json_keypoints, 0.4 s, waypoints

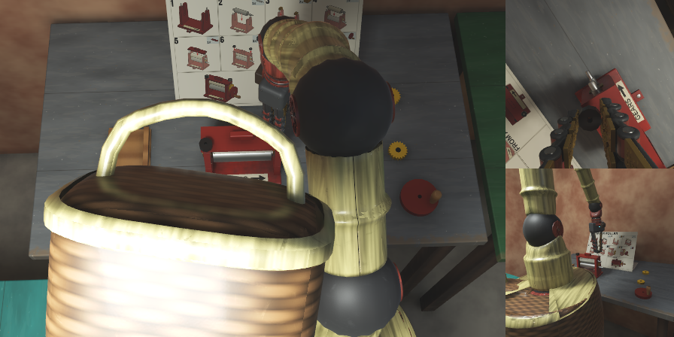R 494 -46 190, -1 -1 -100, -74 67 0, 25. Base. Camera -95 162 1414, 37 -10 -92, -25 -97 0
{"arm": {"points": [494.7, -45.6, 309.9, 510.4, -61.4, 189.9, 477.1, -31.2, 190.0]}, "base": [0.0, 0.0, 0.000]}

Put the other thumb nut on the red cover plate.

{"arm": {"points": [493.4, -46.2, 288.1, 505.8, -58.4, 168.0, 479.1, -34.2, 168.2]}, "base": [0.4, 0.0, 0.000]}
